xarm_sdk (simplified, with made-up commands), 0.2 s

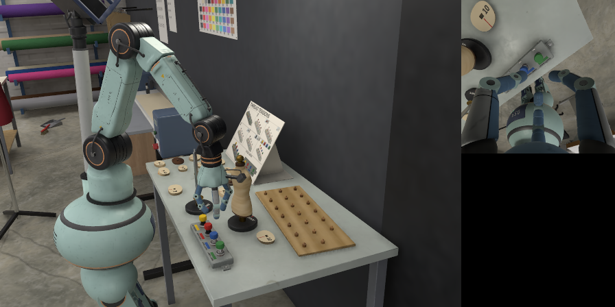R 256 -298 175, 0 0 -100, -95 -32 0, 42, tips 0 -29 147, 25 14 147, -24 15 147. Base. Camera -75 -1383 782, 32 88 -35, 93 -35 -5
arm.set_servo_cartesian([256.3, -297.8, 174.6, -179.9, -0.1, -71.1])
arm.set_gripper_position(249)
arm.move_thumb(0.0, -29.0, 146.7)
arm.move_index(25.1, 14.3, 146.5)
arm.move_middle(-24.4, 14.9, 146.8)
base.move(0.0, 0.0, 0.0)

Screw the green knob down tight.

arm.set_servo_cartesian([245.9, -286.5, 197.1, -180.1, 0.2, -71.1])
arm.set_gripper_position(251)
arm.move_index(25.5, 14.8, 146.4)
arm.move_middle(-24.4, 15.2, 146.9)
base.move(0.1, 0.0, 0.0)
